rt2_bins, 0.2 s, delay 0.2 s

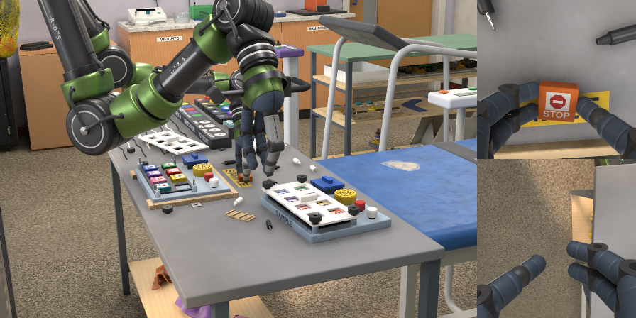R 378 -547 1074, 0 0 -100, -4 100 0, 20, tips 0 -19 145, 12 18 147, -12 18 147. L 566 122 819, 0 2 -100, -20 -98 -2, 32, tips 0 26 145, 12 -23 146, -12 -23 147. Base. Camera 48 -1457 1387, 29 91 -30, 95 -31 -3

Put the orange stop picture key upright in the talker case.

0 128 128 128 128 128 128 214 128 128 128 128 128 128 128 128 128 128 128 132 128 128 128 222 128 128 128 128 128 128 128 128 128 128 128 128
